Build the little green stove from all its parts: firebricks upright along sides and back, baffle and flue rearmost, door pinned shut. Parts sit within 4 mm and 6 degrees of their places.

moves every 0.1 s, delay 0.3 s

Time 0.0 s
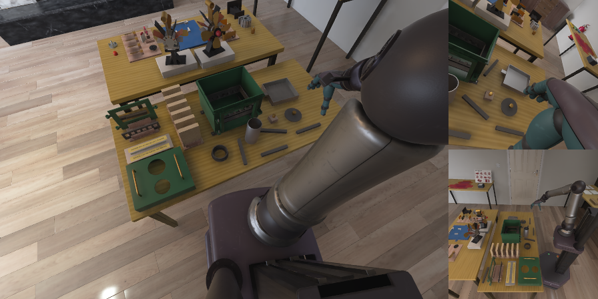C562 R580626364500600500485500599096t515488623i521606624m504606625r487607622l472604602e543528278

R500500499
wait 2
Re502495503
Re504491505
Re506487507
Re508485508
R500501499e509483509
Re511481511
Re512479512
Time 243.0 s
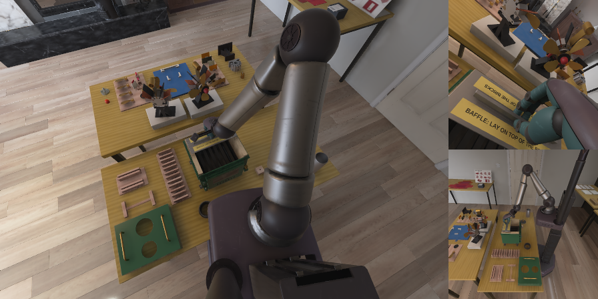C562 R485686362499600500458499591000t515538624i524553625m506554625r490542556l478542551e539556331

hold
hold
hold
hold
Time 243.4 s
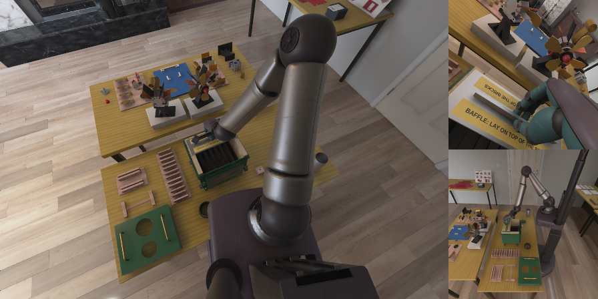C562 R485688363499600501458498591000t515538624i524554625m506554625r490542556l478542551e540558333

hold
R501499498
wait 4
R501500499t501510497i498495498m500496498
Rt500501500i500500501m500499500
R501499499t500498500i500502500m500502500
R501498499t500496500i500504500m500504500
R501492499t500494499i501511500m500508499r500499502l500499501
R501482499t500494500i500508499r500497503l500500503
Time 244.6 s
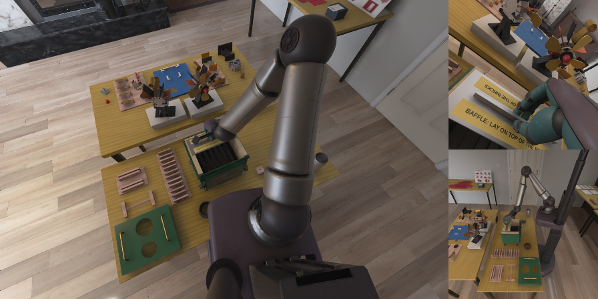C562 R485688363499600501458498591003t515537624i524554626m506555626r490542556l478542551e540558334

R501470499t500497500i500504499m500504500r500499506l500499504
R501459499r500499504
R501447499r500500503l501498505
R501440499r500500502l501498503
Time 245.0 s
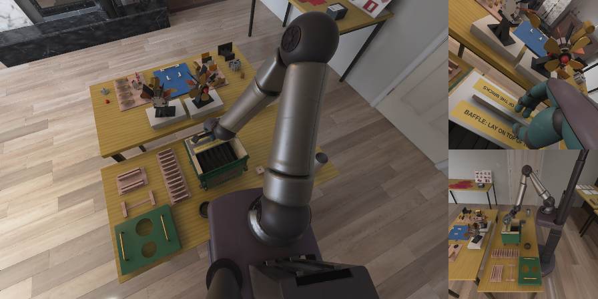C562 R485685362499600501458498591017t515531624i524563625m506562625r490540559l478541553e539556332

R501444499r500500502l501499503
R500454499r500500502
R500471499r500500502
R500484500r500500502l500500501
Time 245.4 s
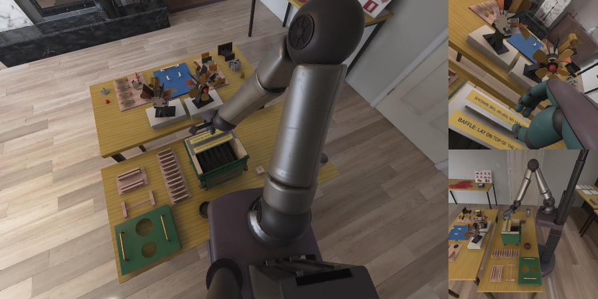C562 R485670362499600501458498591017t515531624i524563625m506563625r490540563l479539558e537543317

hold
hold
hold
hold
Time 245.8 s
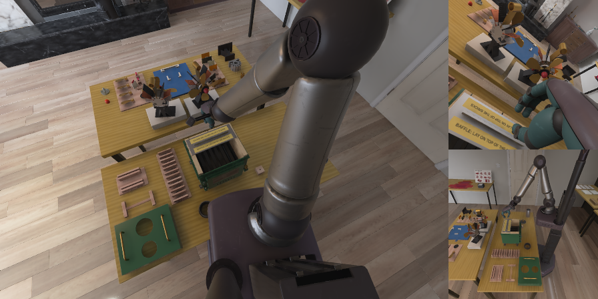C562 R485660363499600501458498591017t515531624i524563625m506563625r490540566l479539559e533535303

B496499500
B485496500
B470491500
B456487500
B447485501
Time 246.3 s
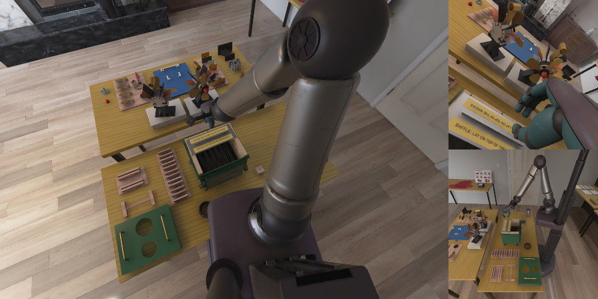C562 R485661362499600501458499591017t515531624i524563625m506563625r490540566l479539560e533535301

B445484501
B450485501
B461488500
B475493500
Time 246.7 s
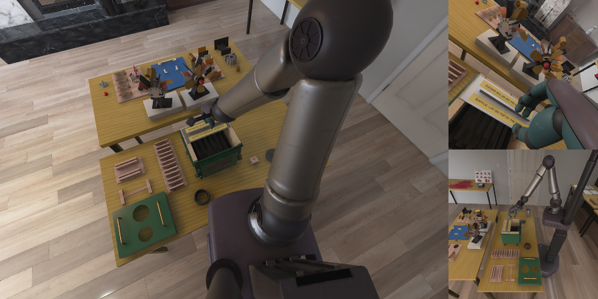C562 R485660362499600501458498591017t515531624i524563625m506563625r490540566l479539560e531535305

hold
hold
hold
hold
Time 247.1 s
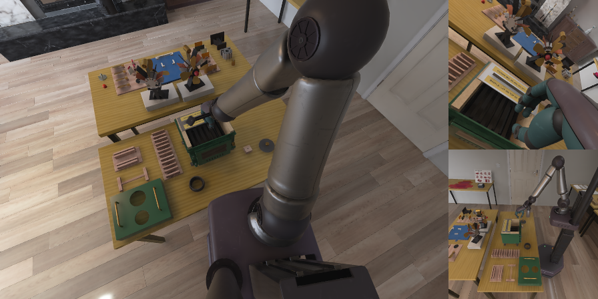C562 R485660363499600502458498591017t515531624i524563625m506563625r490540566l479539560e532535305

hold
hold
hold
hold
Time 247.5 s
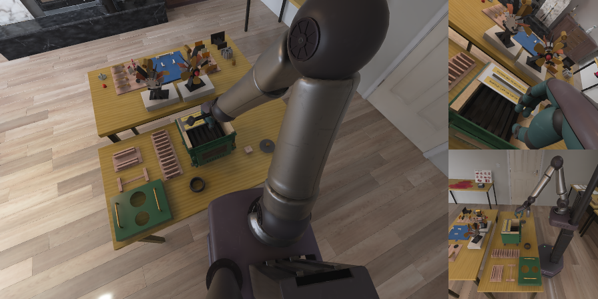C562 R485660363499600501458499591017t515531624i524563625m506563625r490540566l479539560e533535303

hold
R501502499e500503500
R501508499e500509500
R501517499e500518500
R501527499e501526503
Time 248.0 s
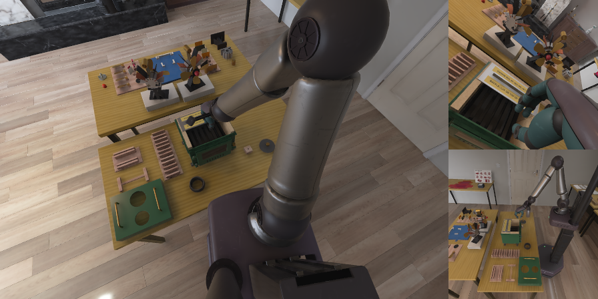C562 R485660363499600501458498591017t515531624i524563625m506563625r490540566l479539560e533535303

R501534499e503532508
R501534499e503532506
R502532499e502531504
R501529499e501530501
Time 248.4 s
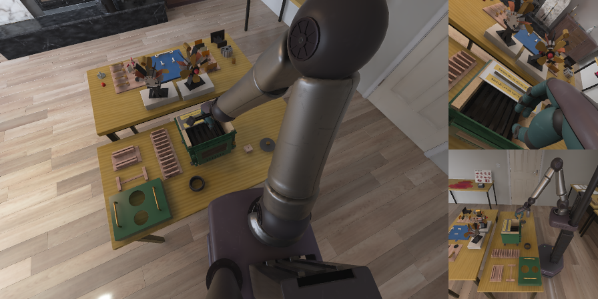C562 R485661363499600501458498591017t515531624i524563625m506563625r490540566l479539560e533535303

R501528498e500529499
R501528499e500529500
R501526499e499528498
R501521499e497524491
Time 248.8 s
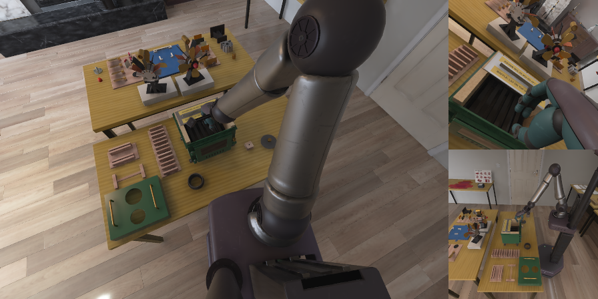C562 R485662363499600501458499591017t515531624i524563625m506563625r490540566l479539560e533536305

hold
hold
hold
hold
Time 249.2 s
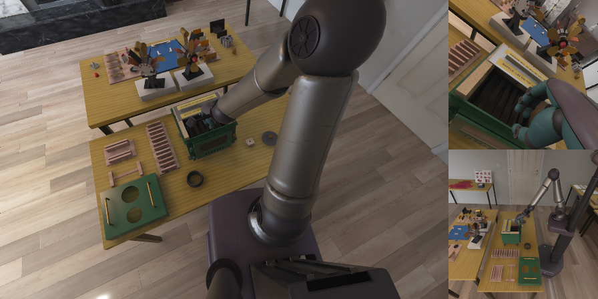C562 R485662363499600501458499591017t515531624i524563625m506563625r490540566l479539560e533536304

R500499500500499500500t500498500i499502500m500502500
R497491500499493500500t500486500i499514500m500514500
R491484500498486499500t500474500i500526500m500525500
R478479502497478498500t500470500i500530500m500529500
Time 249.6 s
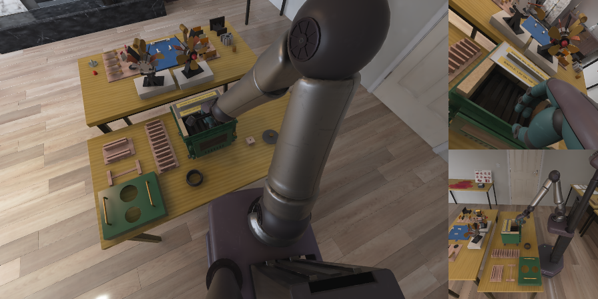C562 R485660363499600501458498591017t515531624i524563625m506563625r490540566l479539560e533535303

R466478503495471496500m500521500
R452482503493465494500
R442487502492461491500
R435494499492459489500
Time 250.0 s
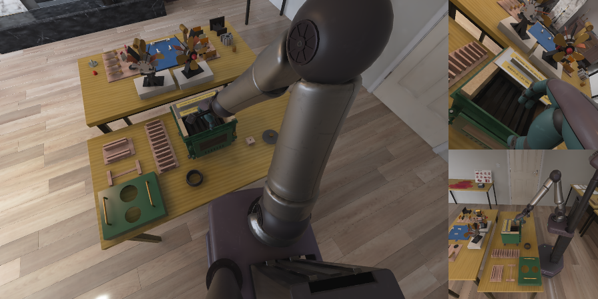C562 R481656363500600499445501583073t515503625i524592626m506590625r490540566l479539560e528533299

R431500496492458488500
R429505492494458488500
R429509487495457488500
R431512481498457489500
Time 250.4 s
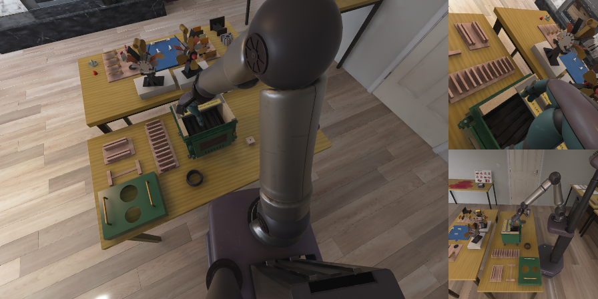C562 R466652364509599493419511558085t515497624i524597625m507597625r490540566l479539560e518536300

R433515476499456491500
R437517470500456493500
R440520465501456495500
R445522459501455497500
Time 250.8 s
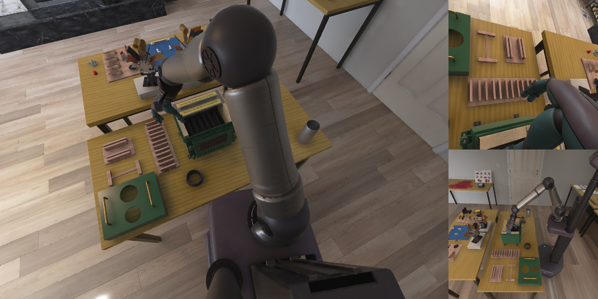C562 R445654360526597496405526515085t515497624i524597625m507597625r490540566l479539560e505544308

R450524453500455499500
R456525448499455502500
R461526445498456503500
R467528441496456505500
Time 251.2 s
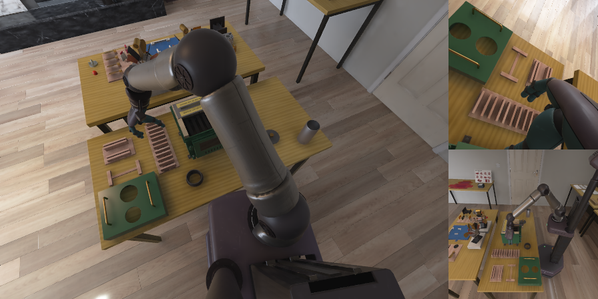C562 R426660351531594510410533470085t515497624i524597625m507597625r490540566l479539560e493554313

R472529437494456506500
R477530434491456506500e476531504
R481530433490457506500
R485532432488457505500
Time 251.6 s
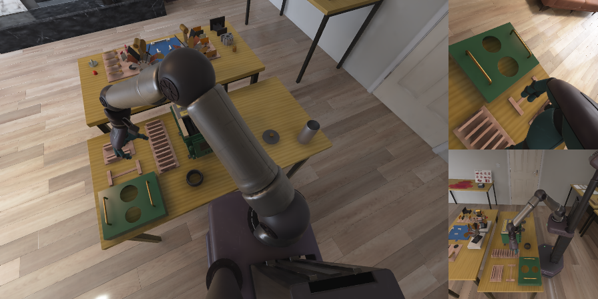C562 R411670333520595522438530427085t515497624i524597625m507597625r490540566l479539560e483565316

R489533432487458504500
R494535433486458502500
R496536435486458500500
R498539443488459499500
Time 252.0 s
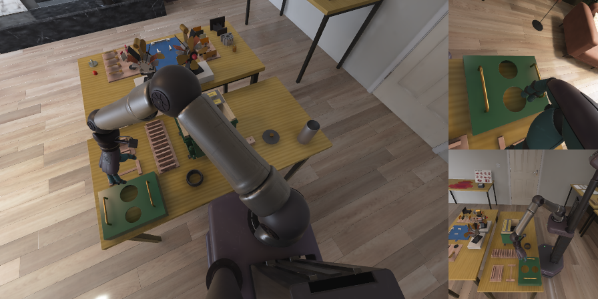C562 R405678315506598519472520406085t515497624i524597625m507597625r490540566l479539560e477572316

R500542455491462499500
R501541471494471499500
R502537484
R502527493
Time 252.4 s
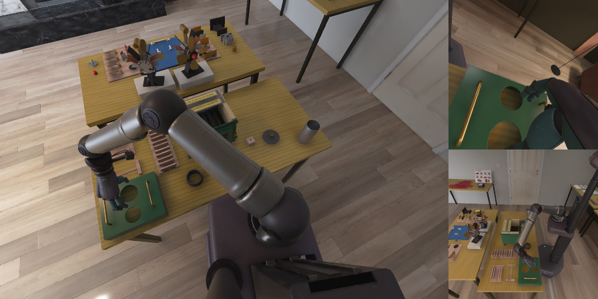C562 R402690294500600505517505402085t515497624i524597625m507597625r490540566l479539560e467587314

hold
hold
hold
R501500499
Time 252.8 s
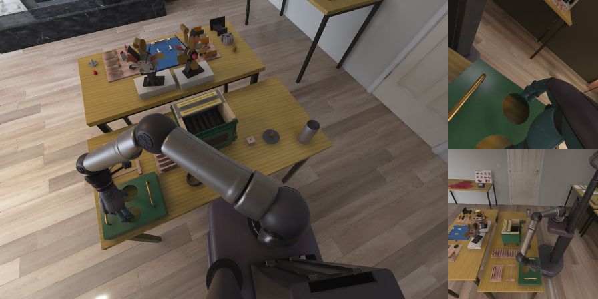C562 R403702287500600500541500409085t515497624i524597625m507597625r490540566l479539560e461601310

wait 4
R501498500
hold
hold
hold
R501506499
